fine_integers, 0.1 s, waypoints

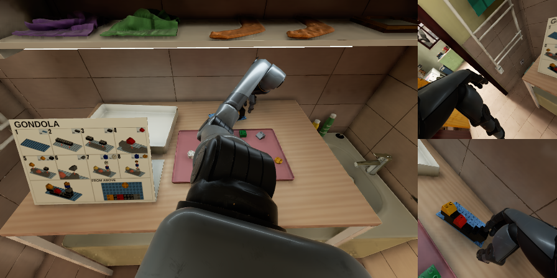R 83 -831 101, 3 3 -100, 59 -81 -1, 43, tips 17 17 124, 26 76 125, 6 76 125, -13 40 64. L 552 87 348, 0 0 -100, -100 0 0, 96, tips 17 13 122, 29 -106 123, 6 -107 125, -18 -107 121. Base. Head -75 45. Camera 72 -79 594, 19 -69 -70, -96 -27 0
8343,-83148,10132,-29677,-9644,-650,4292,1712,1662,12378,2620,7618,12493,560,7590,12483,-1318,4034,6365,55211,8661,34824,22212,-22208,-16,9600,1693,1265,12196,2906,-10598,12349,560,-10691,12459,-1799,-10700,12100,0,0,0,-13019,7791

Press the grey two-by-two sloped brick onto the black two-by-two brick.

6112,-80828,10397,-29722,-9046,-712,4368,1719,1635,12377,2654,7629,12491,560,7605,12479,-1336,4038,6552,55163,8669,34850,22210,-22210,-4,9600,1693,1265,12196,2906,-10598,12349,560,-10691,12459,-1799,-10700,12100,5,-1,2,-12967,7791
